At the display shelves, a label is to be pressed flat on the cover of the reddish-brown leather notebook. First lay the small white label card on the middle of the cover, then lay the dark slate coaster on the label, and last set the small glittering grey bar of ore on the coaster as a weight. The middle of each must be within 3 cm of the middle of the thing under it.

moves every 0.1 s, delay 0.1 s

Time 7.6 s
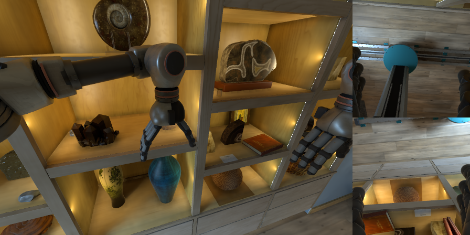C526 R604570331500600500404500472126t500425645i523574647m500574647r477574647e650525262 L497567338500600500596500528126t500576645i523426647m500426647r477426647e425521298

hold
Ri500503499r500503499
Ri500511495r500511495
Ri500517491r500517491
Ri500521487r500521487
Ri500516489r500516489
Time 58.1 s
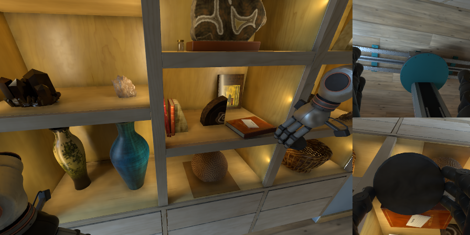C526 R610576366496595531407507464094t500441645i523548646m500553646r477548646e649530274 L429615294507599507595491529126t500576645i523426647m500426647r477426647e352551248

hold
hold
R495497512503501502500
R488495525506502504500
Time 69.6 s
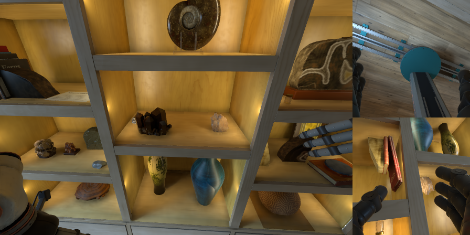C526 R596556330472574562406493466066t500457645i523541646m500541646r477540646e657544226 L429615294508599508595490529126t500576645i523426647m500426647r477426647e357551250

B523563538
B525560537
B525555535
B524550532
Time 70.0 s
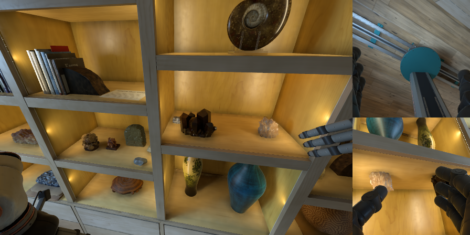C526 R596556330472574562406493466066t500457645i523541646m500541646r477540646e657544226 L429615294508599508595490529126t500576645i523426647m500426647r477426647e357551250

B523545529
B522540526
B519534523
B516527518
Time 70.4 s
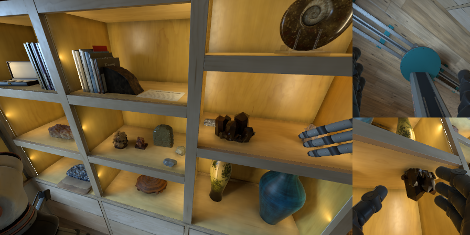C526 R596556330472574562406493466066t500457645i523541646m500541646r477540646e656544226 L429615294508599507595490529126t500576645i523426647m500426647r477426647e356551249

B513520514
R503501500 B509513509
B504506505
hold
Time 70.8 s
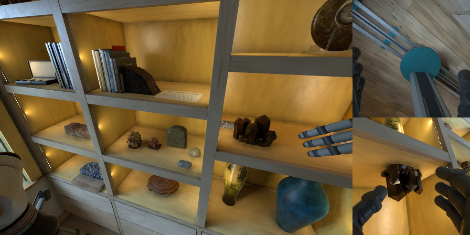C526 R596556330472574562406493466066t500457645i523541646m500541646r477540646e654544228 L429615294508599507595490529126t500576645i523426647m500426647r477426647e354551248

hold
hold
hold
hold
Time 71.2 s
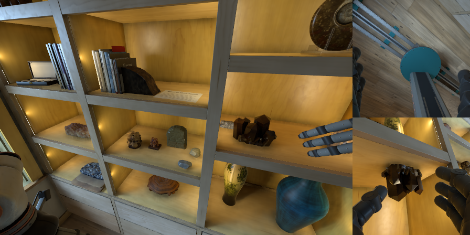C526 R596556330472573562406493466066t500457645i523541646m500541646r477540646e653544228 L429615294508599508595491529126t500576645i523426647m500426647r477426647e352551248

hold
hold
hold
hold
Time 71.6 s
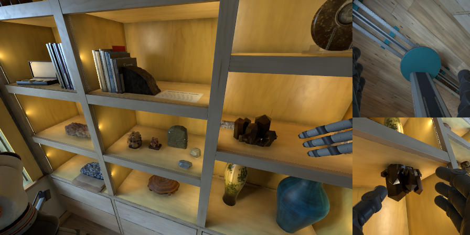C526 R596556330472574562406493466066t500457645i523541646m500541646r477540646e653544228 L429615294508599507595491529126t500576645i523426647m500426647r477426647e353551248

R501501502
R509505513503499501500
R518509525505497503500
R524511533506496504500
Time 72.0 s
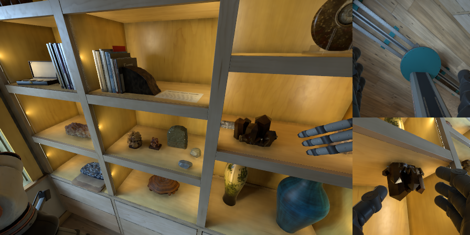C526 R599557334470571563407493464066t500457645i523541646m500541646r477540646e654545229 L429615294508599508595490529126t500576645i523426647m500426647r477426647e353551249

R526512537507496504500
R525512539507497503500
R523511540507497503500
R521510542506497502500
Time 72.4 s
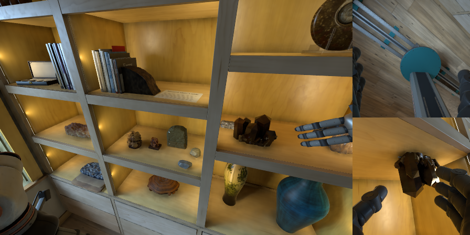C526 R609562351462563568410491458066t500457645i523541646m500541646r477540646e656552236 L429615294508599507595491529126t500576645i523426647m500426647r477426647e353551248

R519510543506497502500
R515509545505496503500e504513535
R511509546504496503500e502512541
R506508548503496502500
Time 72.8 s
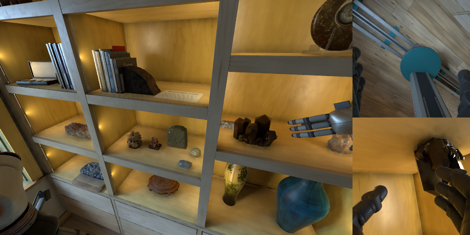C526 R616566370455556569413490451066t500457645i523541646m500541646r477540646e658558249 L429615294508599507595491529126t500576645i523426647m500426647r477426647e353551248

R501508548502495502500
R497508548501494502500
R493507547500494502500
R490506544499493501500
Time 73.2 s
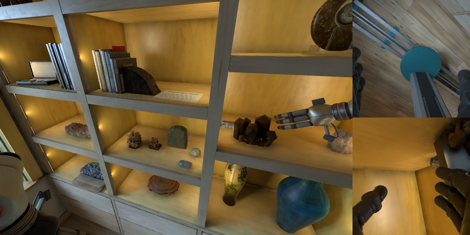C526 R616570391447553566418488443066t500457645i523541646m500541646r477540646e657560270 L429615294508599507595491529126t500576645i523426647m500426647r477426647e353551248

R487505540498493500500
R485503533497493499500
R484502525496492499500
R484501517496493499500
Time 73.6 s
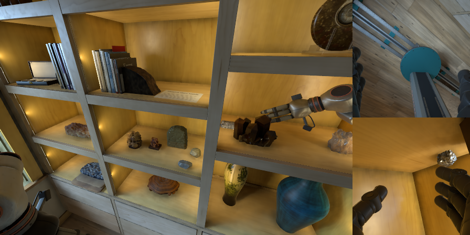C526 R610572407439556556426486434066t500457645i523541646m500541646r477540646e650562292 L429615294508599507595491529126t500576645i523426647m500426647r477426647e353551248

R486500512497494499500
R489500508497495499500
R490500506497496499500
R494500504
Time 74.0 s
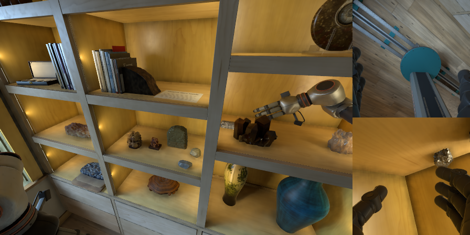C526 R604573412435560547432483429066t500457645i523541646m500541646r477540646e643563304 L429615294508599507595491529126t500576645i523426647m500426647r477426647e353551248

hold
hold
hold
R489501504496496500500
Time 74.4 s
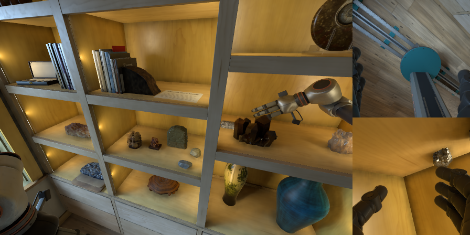C526 R603573413435560546433483428066t500457645i523541646m500541646r477540646e641562306 L429615294508599507595491529126t500576645i523426647m500426647r477426647e353551248

R477502509492492501500
R469503513490491502500
R466503512489491502500
R464504510489491502500
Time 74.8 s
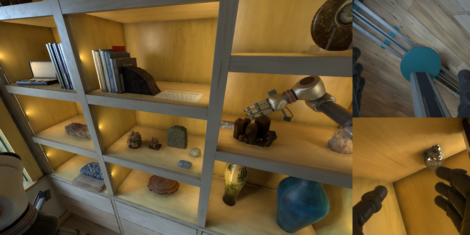C526 R593574416429563531442472424066t500457645i523541646m500541646r477540646e633562316 L429615294508599507595491529126t500576645i523426647m500426647r477426647e353551248

R464505508489491501500
R465506506490491498500
R468505505492491495500
R475504503495492492500
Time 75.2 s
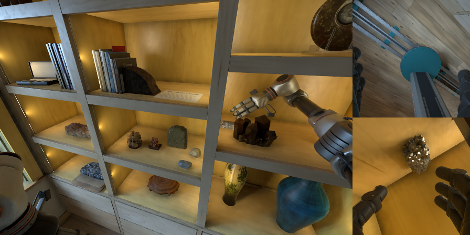C526 R577576419427567510452460422066t500457645i523541646m500541646r477540646e616559331 L429615294507599507595491529126t500576645i523426647m500426647r477426647e353551248

R483503500498494491500
R489503498500495491500
R493502497501495491500
R494502497501496491500
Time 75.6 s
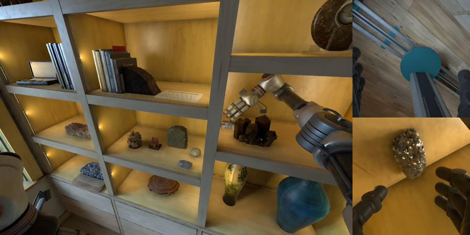C526 R570578418436577502455464418066t500457645i523541646m500541646r477540646e605555337 L429615294508599507595491529126t500576645i523426647m500426647r477426647e353551249

R495502498501496491500
R496501498501496492500
R497501498501496493500
R498501497502496493500
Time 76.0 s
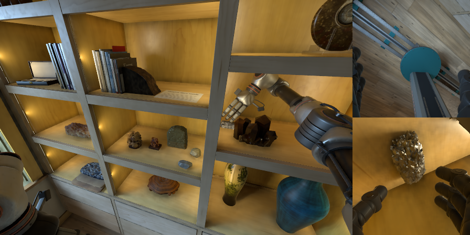C526 R569579417446584500456472415066t500457645i523541646m500541646r477540646e603552337 L429615294508599507595491529126t500576645i523426647m500426647r477426647e353551248

R498502497502497493500
R498502498501497493500
R498501498501497493500
R498501498501497494500
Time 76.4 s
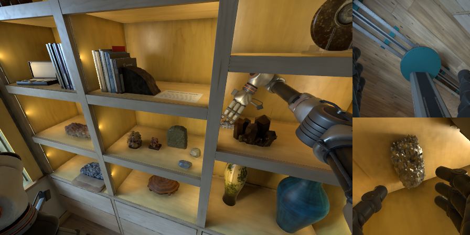C526 R568579416455590499458478412066t500457645i523541646m500541646r477540646e603550337 L429615294508599507595491529126t500576645i523426647m500426647r477426647e353552248

R499502498501497494500
R499502498501497494500
R499502498501497494500
R499501498501497494500
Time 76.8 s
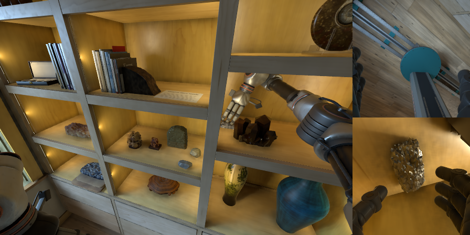C526 R567580415464593499460484410066t500457645i523541646m500541646r477540646e603548337 L429615294508599507595491529126t500576645i523426647m500426647r477426647e353551248

R499501498501497495500
R499502497501497495500e501494499
R500502498501498495500
R500502498501498495500
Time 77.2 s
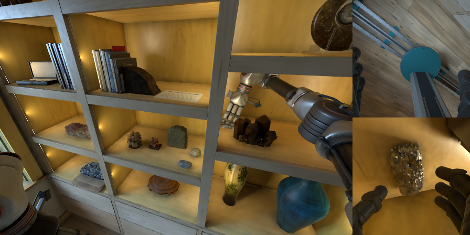C526 R567581414472596499463489408066t500457645i523541646m500541646r477540646e603546336 L429615294508599507595491529126t500576645i523426647m500426647r477426647e353551248

R500503498501498495500
R500504498501498496500
R500504499500498497500
R500502499500499498500
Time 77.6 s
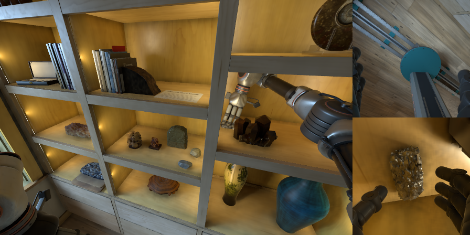C526 R567583413479598500465492406066t500457645i523541646m500541646r477540646e603545336 L429615294508599507595491529126t500576645i523426647m500426647r477426647e353551248

hold
R500500500
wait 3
R499500500
hold
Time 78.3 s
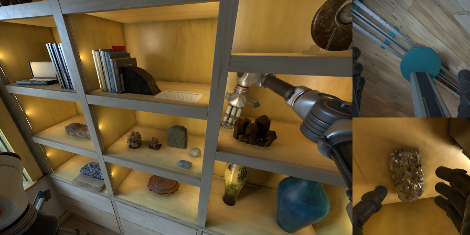C526 R567583413480598500466493406066t500457645i523541646m500541646r477540646e603545336 L429615294508599507595491529126t500576645i523426647m500426647r477426647e353551248

R499501500
hold
R500500500
hold
R500502500
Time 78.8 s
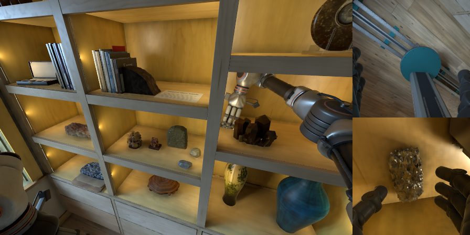C526 R567583413480598500466493406066t500457645i523541646m500541646r477540646e603545336 L429615294508599507595491529126t500576645i523426647m500426647r477426647e353551248

R501505500
R501508500
R501509501
R501506501
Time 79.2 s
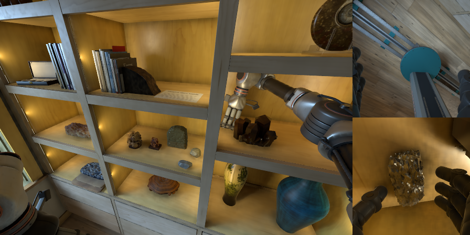C526 R567586413480598500466493406066t500457645i523541646m500541646r477540646e604546336 L429615294508599507595491529126t500576645i523426647m500426647r477426647e353551248

R501502500
hold
hold
Rt500503500i500497500m500497500r500497500
Rt500505500i500495500m500495500r500495500
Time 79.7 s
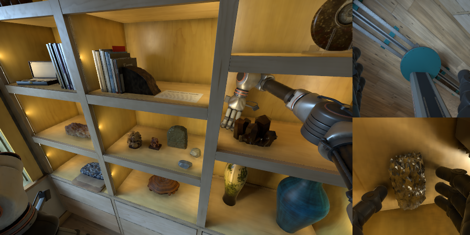C526 R568587413480598500466493406065t500457645i523541646m500541646r477540646e604547336 L429615294508599507595491529126t500576645i523426647m500426647r477426647e353551248

Ri500495500m500495500r500495500
Rt500505500i500495500m500495500r500495500
Rt500505500i500495500m500495500r500495500
Rt500505500i500495500m500495500r500495500
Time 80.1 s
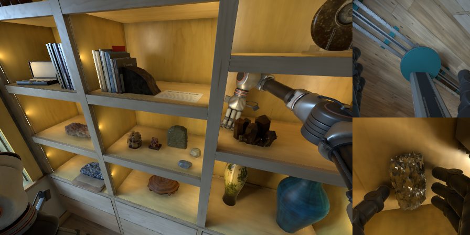C526 R568587413480598500466493406056t500461645i523535646m500535646r477535647e604547336 L429615294508599507595491529126t500576645i523426647m500426647r477426647e353551248

Rt500505500i500495500m500495500r500495500
Rt500505500i500495500m500495500r500495500
Rt500505500i500495500m500495500r500495500
Rt500505500i500495500m500495500r500495500
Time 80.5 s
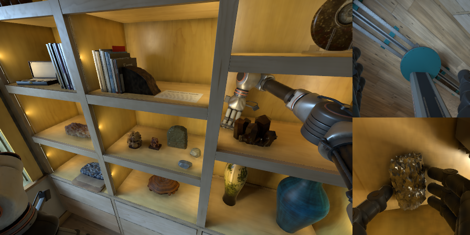C526 R568587413480598500466493406046t500466645i523529647m500529646r477529647e604547336 L429615294508599507595491529126t500576645i523426647m500426647r477426647e353551248

Rt500505500i500495500m500495500r500495500
Rt500505500i500495500m500500501r500495500
Rt500500499i500499500m500501500r500495500
Rt500504499i500498499m500497499r500499499
Rt500514496i500494498m500492498r500495498
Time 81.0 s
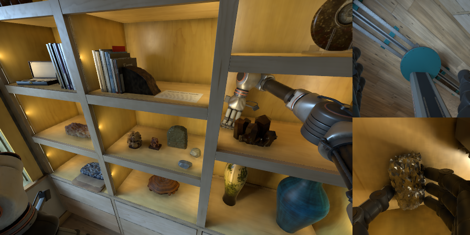C526 R568587413480598500466493406042t500468645i523525647m500527647r477524647e604547336 L429615294508599507595491529126t500576645i523426647m500426647r477426647e353551248

Rt500523493i500489497m500488497r500491497
Rt500525492i500488497m500488497r500489497
Rm500487497
hold
hold
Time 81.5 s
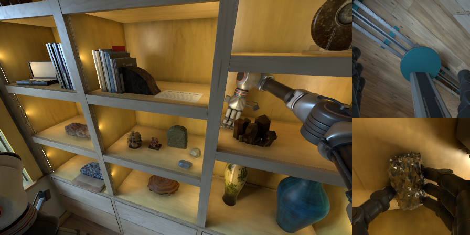C526 R568587413480598500466493406038t500470645i523524646m500525646r477522646e604547336 L429615294508599507595491529126t500576645i523426647m500426647r477426647e353551248

R500497501500501501500
R500494503501502502500
R500493505501503502500
R501492506501503503500
R501493507502504504500
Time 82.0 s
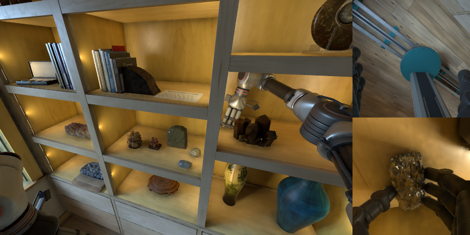C526 R568586415477597501463492407037t500471645i523525647m500526647r477523646e603547336 L429615294508599507595491529126t500576645i523426647m500426647r477426647e353551248

R503492507502505504500
R505492507502505504500
R505493506502505505500
R507494506502506506500
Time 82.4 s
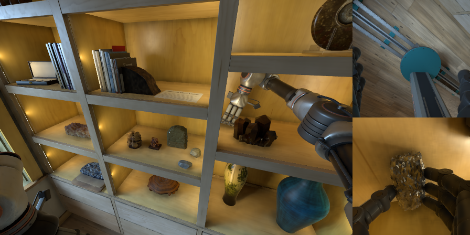C526 R569583418471596505458492410037t500471645i523524647m500526647r477523646e602547336 L429615294508599507595491529126t500576645i523426647m500426647r477426647e353551248

R510494505503506506500
R514494503503507507500
R518493500503507507500
R522493496504506507500
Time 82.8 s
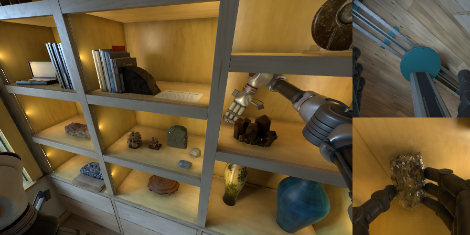C526 R573581421463592511450490414037t500471645i523524647m500526647r477523646e607549334 L429615294508599507595491529126t500576645i523426647m500426647r477426647e353551248

R524493493504506506500
R522493492503505505500
R518494492502503504500
R514496493501502503500i500487496m500486495
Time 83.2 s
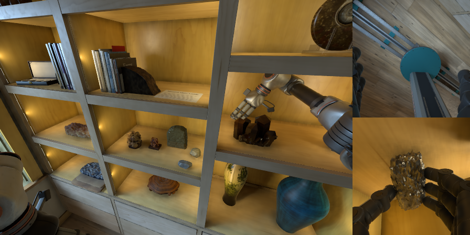C526 R582579419456587520443490418037t500471645i523524647m500526647r477523646e618551328 L429615294508599507595491529126t500576645i523426647m500426647r477426647e353551248

R511497494501502502500
R506497496
hold
hold
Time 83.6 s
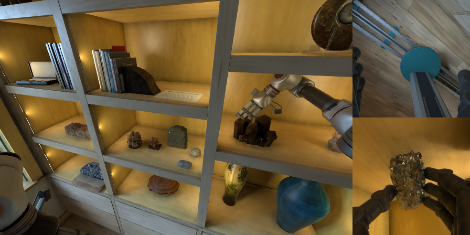C526 R588578417453586522441489420037t500471645i523524646m500526647r477523646e623552325 L429615294508599507595491529126t500576645i523426647m500426647r477426647e353551248

hold
hold
hold
hold
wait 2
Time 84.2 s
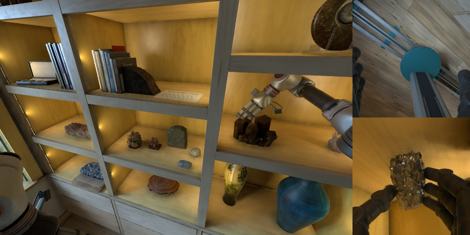C526 R587578417453586522442489420037t500471645i523524646m500526646r477523646e623552325 L429615294508599507595491529126t500576645i523426647m500426647r477426647e353551248

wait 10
R508496495501502501500
R517494490502503502500
R524493486503504503500
R528493484503505504500
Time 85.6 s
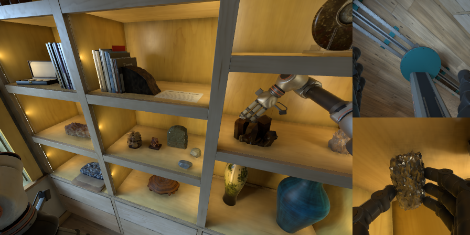C526 R592577415452584525439489421037t500471645i523524646m500526646r477523646e627553322 L429615294508599507595490529126t500576645i523426647m500426647r477426647e353551248

R531493483502506504500
R532492481502507504500
R531492478502508504500
R530493475501509504500
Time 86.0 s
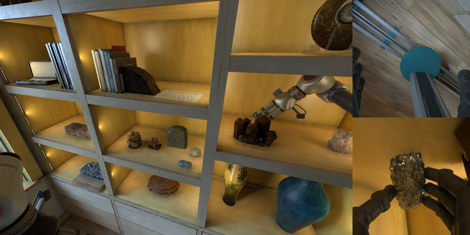C526 R606575407450580534432488428037t500471645i523524646m500526646r477523646e637555311 L429615294508599507595491529126t500576645i523426647m500426647r477426647e353551248

R525496471500509503500
R520498467500508503500
R514500464500507502500
R509502462500506502500
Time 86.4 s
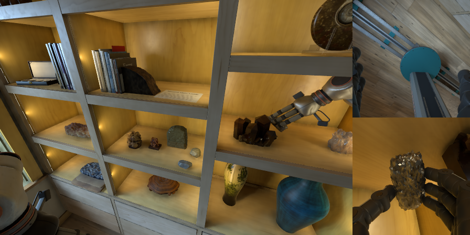C526 R617574395452577541424485437037t500471645i523524646m500526646r477523646e647559296 L429615294508599507595491529126t500576645i523426647m500426647r477426647e353551248

R504503461500505502500
R501503460500504501500
R498503461500503501500e510511462 Le500499500
R496503461500502501500e507513464
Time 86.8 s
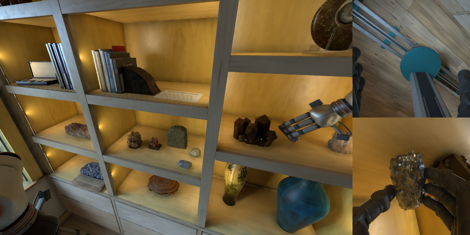C526 R618576378454576545419484444037t500471645i523524646m500526646r477523646e655562277 L429615294508599507595491529126t500576645i523426647m500426647r477426647e353551248

R494501461500502500500
R493500462499502500500
R491499462
R489497462500501500500
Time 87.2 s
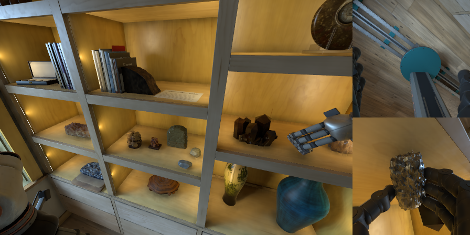C526 R616577361455576547417484447037t500471645i523524646m500525646r477523646e658567261 L429615294508599507595491529126t500576645i523426647m500426647r477426647e353551248

R488498463500502500500e499510472
R487498463499501500500
R487500465498501500500
R488501467
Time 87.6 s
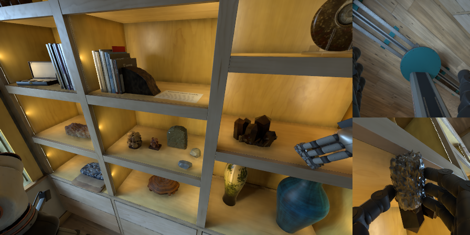C526 R611578344457576548415484449037t500471645i523524646m500526646r477523646e658571247 L429616294508599507595491529126t500576645i523426647m500426647r477426647e353551248

R490501472499501500500
R491502476
R493503481499500500500e497507486
R495502485499500499500
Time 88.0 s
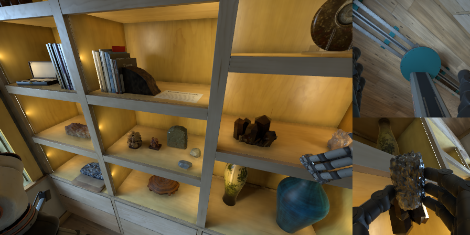C526 R606579333458577548414484451037t500471645i523524646m500526646r477523646e656573236 L429615294508599507595491529126t500576645i523426647m500426647r477426647e353551248

R497501491
hold
hold
hold
